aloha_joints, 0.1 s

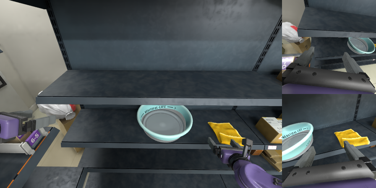R joints 112 97 40 130 -23 49 82, 519 -388 855, 92 -12 -37, -12 -99 1, 94. L joints 80 112 120 136 80 51 3, 464 357 1077, 83 -22 -52, -26 -97 0, 94. Torso joints 664. Base. Head 0 34. Camera 138 0 1398, 82 0 -57, 0 -100 0
[1.393, 1.959, 2.101, 2.377, 1.394, 0.896, 0.058, 1.00, 1.961, 1.686, 0.692, 2.272, -0.396, 0.864, 1.432, 1.00, 0.664, 0.000, 0.000, 0.000, 0.001, 0.602]

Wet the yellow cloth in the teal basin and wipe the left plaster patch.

[1.393, 1.959, 2.101, 2.376, 1.393, 0.897, 0.059, 1.00, 1.969, 1.618, 0.807, 2.049, 0.196, 0.710, 1.092, 0.80, 0.664, 0.000, 0.000, 0.000, 0.000, 0.601]
